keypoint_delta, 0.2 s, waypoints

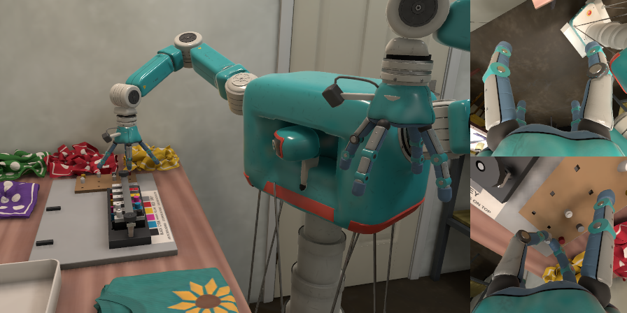R -314 416 1199, 0 100 -1, -32 1 95, 6, tips 0 -10 122, 86 0 117, 0 9 122, -85 0 117. L 216 187 524, 0 100 -1, -64 1 77, 126, tips 0 73 123, 73 0 123, 0 -73 123, -73 0 123. Base. Camera 488, 1 30 95, 100 -3 0

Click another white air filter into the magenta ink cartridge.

R501459485499500506503500495t500520486i499500501m500472478r501500501 L500500500 B500500500
